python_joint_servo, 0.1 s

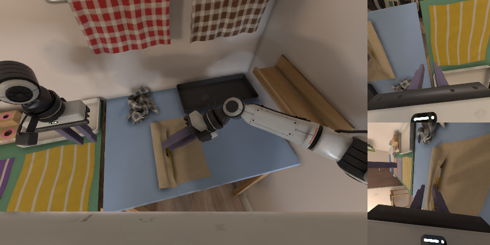R joints 48 30 -75 86 107 -52 -161, 397 54 47, -19 79 -58, 11 -57 -81, 27. L joints 90 70 -105 121 78 -75 66, 390 312 110, 8 2 -100, -22 98 0, 30. Torso joints 377. Base. Head 0 56. Camera 141 0 574, 56 0 -83, 0 -100 0
right.servo_j([0.846, 0.521, -1.315, 1.493, 1.875, -0.901, -2.818])
right.gripper.move(0.027)
left.servo_j([1.567, 1.227, -1.825, 2.119, 1.355, -1.314, 1.149])
left.gripper.move(0.030)
torso.move(0.377)
base.move(0.000, 0.000, 0.000)
head.move(0.000, 0.976)

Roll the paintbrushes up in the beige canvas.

right.servo_j([0.913, 0.539, -1.342, 1.533, 1.821, -0.931, -2.726])
left.servo_j([1.561, 1.212, -1.822, 2.148, 1.344, -1.320, 1.192])
